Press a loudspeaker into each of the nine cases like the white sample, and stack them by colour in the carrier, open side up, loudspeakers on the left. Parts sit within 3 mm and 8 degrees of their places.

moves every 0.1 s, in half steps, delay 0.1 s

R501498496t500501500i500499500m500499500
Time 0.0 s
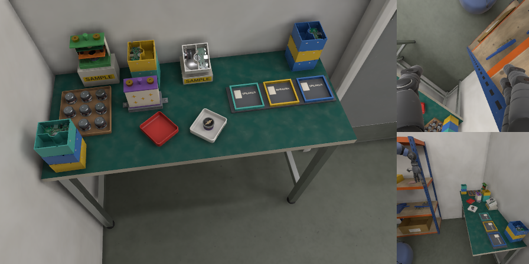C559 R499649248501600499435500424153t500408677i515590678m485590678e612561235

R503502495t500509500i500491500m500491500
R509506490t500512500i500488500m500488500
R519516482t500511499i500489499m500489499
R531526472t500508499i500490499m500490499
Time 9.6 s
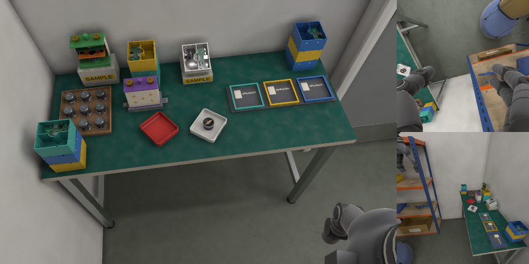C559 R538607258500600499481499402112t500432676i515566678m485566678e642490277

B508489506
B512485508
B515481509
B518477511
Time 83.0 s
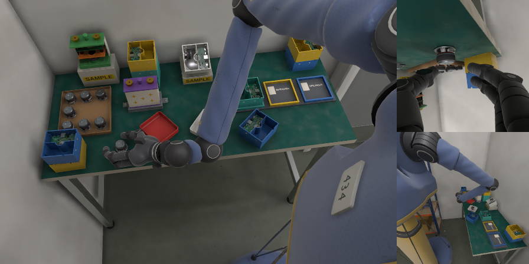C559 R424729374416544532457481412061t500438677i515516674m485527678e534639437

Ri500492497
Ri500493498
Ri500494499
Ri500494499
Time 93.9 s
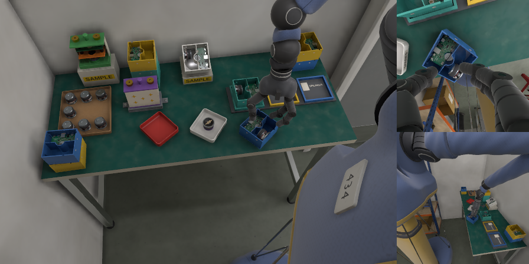C559 R556718397502598482600497493054t500438677i515502672m485527678e627562452

R517498506518410510500
R515498506517418508500
R514498503513430505500
R510498502510450502500
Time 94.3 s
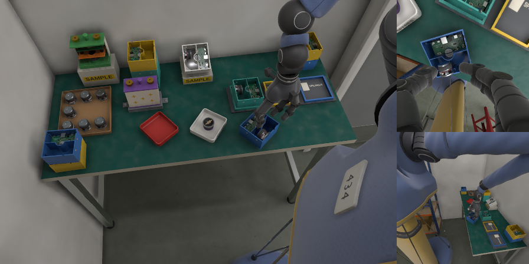C559 R559718399501600494584503554054t500438677i515502672m485527678e628562451

R506496501508468502500
R504496499504484501500
hold
hold
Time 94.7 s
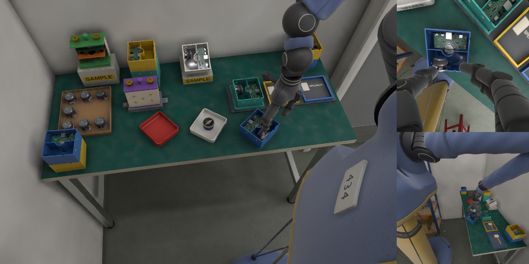C559 R560718400500600500567501575054t500438677i515502672m485527678e629561451

hold
R500502498t500513500i500539506m500521500
R500508498500502500500t500504500i500550506m500529500
R501514496t500498500i500544505m500529500
R501520496500502498500i500529500
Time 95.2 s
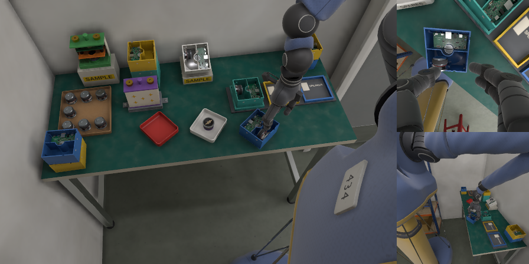C559 R560719400500600499567501574069t500446677i515531678m485543678e628561452

R503522497502502499500
R502524499
R504522499
R504520499
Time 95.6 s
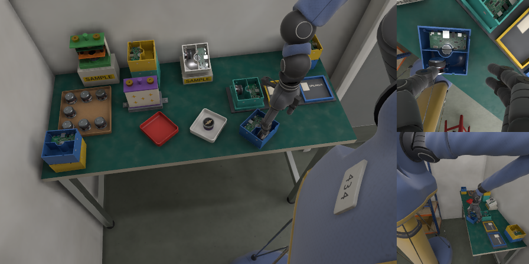C559 R561724400500600500568499574097t500439677i515559678m485559678e624564453

R506522499
R508528500
R506528499
R506528499503500497500t500502501
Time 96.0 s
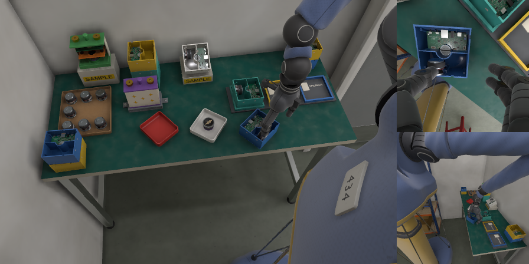C559 R561727400499600499568502573100t500437676i515559678m485559678e623565454

R506526499
R508528500t500503501
R510530502t500504502
R510530502
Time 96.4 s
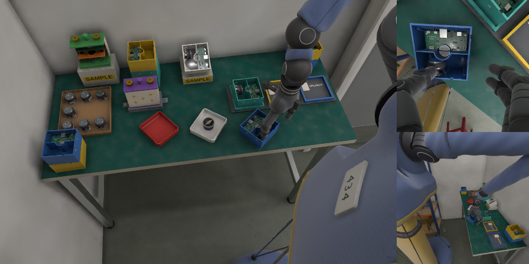C559 R561730400496600497568505573100t500437675i515559678m485559678e624564454

Rt500506503
Rt500507503
hold
Rt500508503
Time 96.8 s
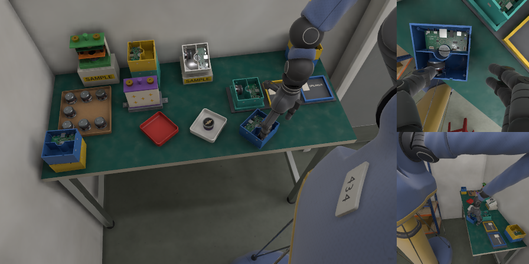C559 R561730400494600495568508573102t500435676i515559678m485559678e625563453

R508524500t500509503
R508512500
R506498499t500510503
R494480499e481524510
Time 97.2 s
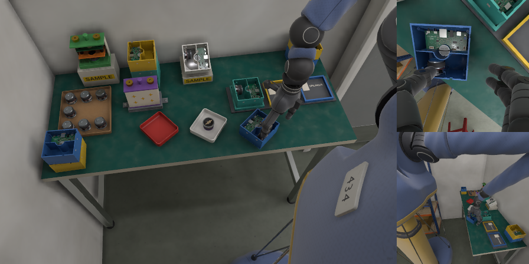C559 R561729400495600496568507573101t500436677i515559678m485559678e625563453

R477462494t500510501
R451462490
R436474485t500497498
R441486488t500494498
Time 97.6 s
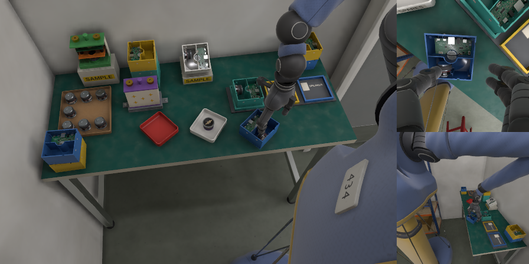C559 R555723399499600499568501573091t500446678i515559678m485559678e623566454

R459492492t500494499
R481496495t500496499
hold
hold
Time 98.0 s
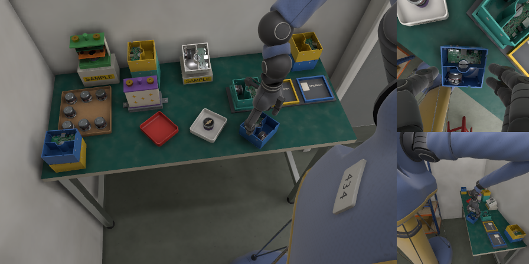C559 R547722398500600500568500573098t500439677i515559678m485559678e614571457

hold
R500510498t500496500i500504500m500504500
R500522498t500493500i500507500m500507500
R500536498
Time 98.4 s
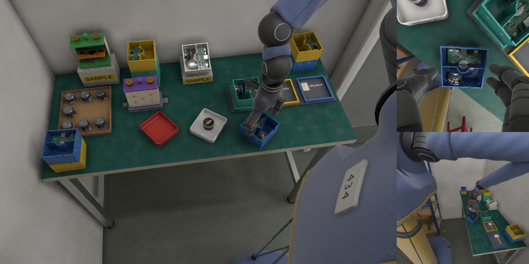C559 R547724398500600500568500573102t500437676i515561678m485561678e614571457

R500544498
R500538498
R502524499
R503510497
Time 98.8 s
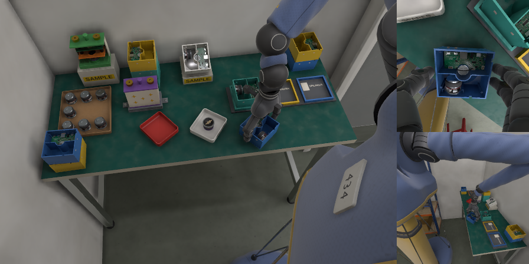C559 R547732398501600500568500573112t500432676i515566678m485566678e609575458

hold
hold
hold
Rt500510500i500492500m500492500
Ri500489500m500489500
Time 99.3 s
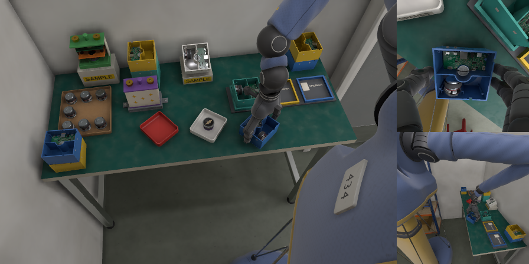C559 R548733398500600500568500573112t500432676i515566678m485566678e608576458

Rt500507500i500490500m500490500
Rt500496500i500499500m500501500
Rt500501501i500498500m500498500
Rt500509500i500494500m500494500
Rt500514500i500489500m500489500
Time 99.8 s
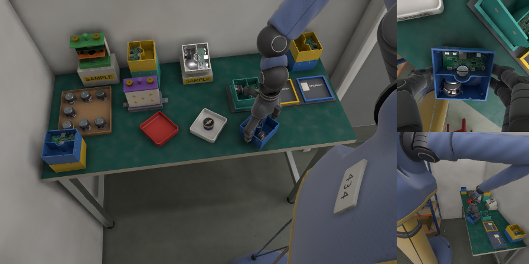C559 R548733398500600500568500573100t500437677i515559678m485559678e608576458

hold
R500492498t500514500i500486500m500486500
R502484499500502500500
R509468504500510500500t500515499
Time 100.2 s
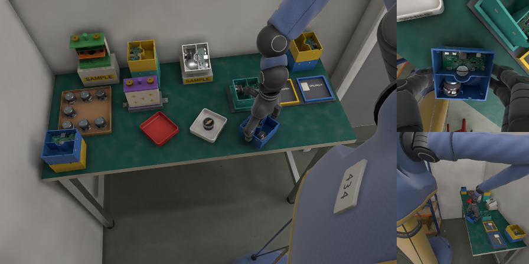C559 R548732398500600500568500573095t500439677i515556678m485557678e608576458

R520452513500524502500m500488499
R535438527500542502500
R552432541500562500500e606434461
R562434552500576500500e617428449
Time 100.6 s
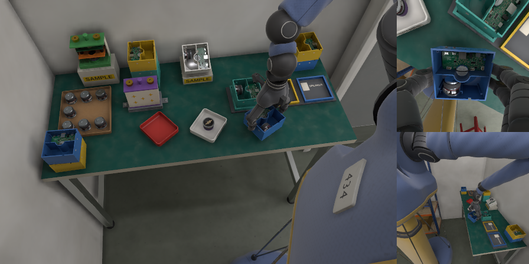C559 R553722403500600500583500556095t500439676i515556678m485556678e619568455

R569444557500584500500e614428443
R574456563500588500500e603434440
R572468562500590500500e590444441
R572478562500590500500e577454444
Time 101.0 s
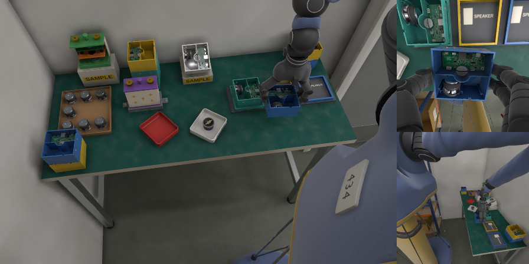C559 R567712416500600500600500497095t500439676i515556678m485556678e642553444

R572490562500590500500e565464450
R571504564500590500500e555474458
R574516563500590500500e541488466
R570528562500588500500e533498475
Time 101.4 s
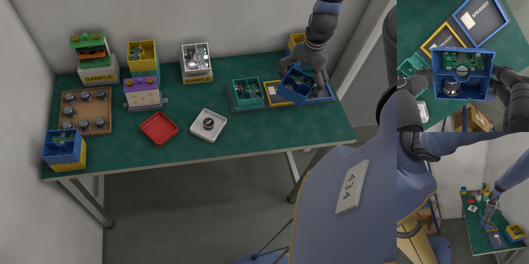C559 R582711430500600500577500436095t500439676i515556678m485556678e656545434

R568538559500584500500e525508483
R560542551500574500500e516516492
R548540540502560500500e504524499
R533532526502540499500e499524504
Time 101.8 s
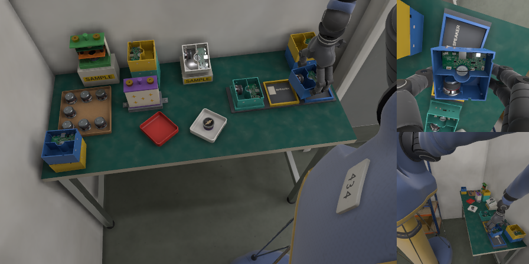C559 R596720442500600499528499404095t500439676i515556678m485556678e662546429

R515520514500522498500e496518507
R505508505500508500500e492512508
hold
R499498498502500500500
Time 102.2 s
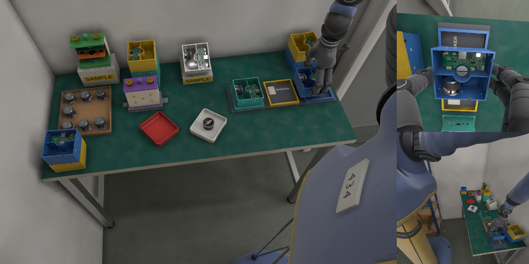C559 R600725445500600499514499401095t500439676i515556678m485556678e662549430

hold
R499496498
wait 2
R496496499
hold
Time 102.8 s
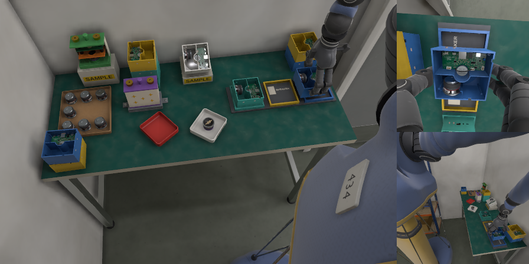C559 R599725445500600500514500401095t500439676i515556678m485556678e662549430

hold
hold
R506498499
R516500500
